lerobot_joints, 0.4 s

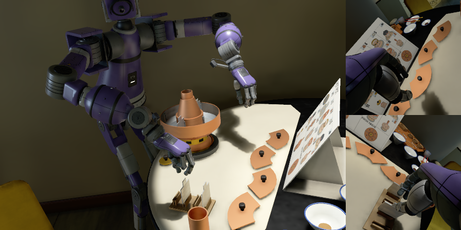R joints 105 52 -111 85 68 -26 30, 598 -248 139, 6 2 -100, 94 33 6, 14, tips 14 32 125, 24 62 126, 6 61 126, -10 40 66. L joints 112 50 -104 103 60 -49 50, 560 162 216, 0 0 -100, -96 29 0, 29, tips 15 -25 124, 24 -69 125, 6 -69 125, -10 -40 66. Torso joints 473. Base. Camera 1248 -812 712, -70 60 -40, 69 71 -14
{"right_j1.pos": 105.5, "right_j2.pos": 52.3, "right_j3.pos": -110.9, "right_j4.pos": 85.3, "right_j5.pos": 67.6, "right_j6.pos": -26.5, "right_j7.pos": 30.1, "right_grip.pos": 15, "right_thumb_x.pos": 14.5, "right_thumb_y.pos": 31.9, "right_thumb_z.pos": 124.8, "right_index_x.pos": 23.5, "right_index_y.pos": 61.7, "right_index_z.pos": 126.0, "right_middle_x.pos": 6.4, "right_middle_y.pos": 61.1, "right_middle_z.pos": 125.7, "right_ring_x.pos": -9.8, "right_ring_y.pos": 40.3, "right_ring_z.pos": 65.9, "left_j1.pos": 112.0, "left_j2.pos": 50.2, "left_j3.pos": -104.5, "left_j4.pos": 103.0, "left_j5.pos": 59.5, "left_j6.pos": -48.7, "left_j7.pos": 49.6, "left_grip.pos": 30, "left_thumb_x.pos": 14.9, "left_thumb_y.pos": -25.3, "left_thumb_z.pos": 124.5, "left_index_x.pos": 23.5, "left_index_y.pos": -68.9, "left_index_z.pos": 125.0, "left_middle_x.pos": 6.4, "left_middle_y.pos": -68.9, "left_middle_z.pos": 125.0, "left_ring_x.pos": -9.9, "left_ring_y.pos": -40.1, "left_ring_z.pos": 66.3, "t1.pos": 472.6, "forward.pos": 0.0, "left.pos": 0.0, "turn_left.pos": 0.0}

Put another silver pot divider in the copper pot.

{"right_j1.pos": 105.2, "right_j2.pos": 51.5, "right_j3.pos": -111.3, "right_j4.pos": 82.2, "right_j5.pos": 72.4, "right_j6.pos": -25.0, "right_j7.pos": 24.7, "right_grip.pos": 15, "right_thumb_x.pos": 14.5, "right_thumb_y.pos": 32.4, "right_thumb_z.pos": 124.8, "right_index_x.pos": 24.2, "right_index_y.pos": 61.0, "right_index_z.pos": 126.1, "right_middle_x.pos": 6.3, "right_middle_y.pos": 61.1, "right_middle_z.pos": 125.7, "right_ring_x.pos": -9.8, "right_ring_y.pos": 40.3, "right_ring_z.pos": 66.0, "left_j1.pos": 112.0, "left_j2.pos": 50.1, "left_j3.pos": -104.5, "left_j4.pos": 103.0, "left_j5.pos": 59.6, "left_j6.pos": -48.6, "left_j7.pos": 49.6, "left_grip.pos": 30, "left_thumb_x.pos": 15.0, "left_thumb_y.pos": -25.0, "left_thumb_z.pos": 124.5, "left_index_x.pos": 23.4, "left_index_y.pos": -68.8, "left_index_z.pos": 124.8, "left_middle_x.pos": 6.4, "left_middle_y.pos": -69.0, "left_middle_z.pos": 124.9, "left_ring_x.pos": -9.9, "left_ring_y.pos": -40.1, "left_ring_z.pos": 66.7, "t1.pos": 472.6, "forward.pos": 0.0, "left.pos": 0.0, "turn_left.pos": 0.0}
